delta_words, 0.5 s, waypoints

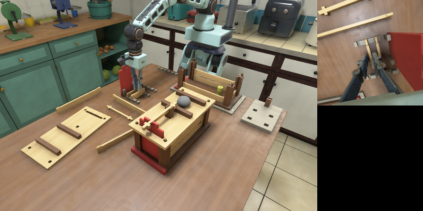R -109 549 907, 1 100 0, -78 0 63, 17. Base. Camera 625, 0 60 80, 100 0 0

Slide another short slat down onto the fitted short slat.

R down 37 near 2 tipaway 0 B500500500
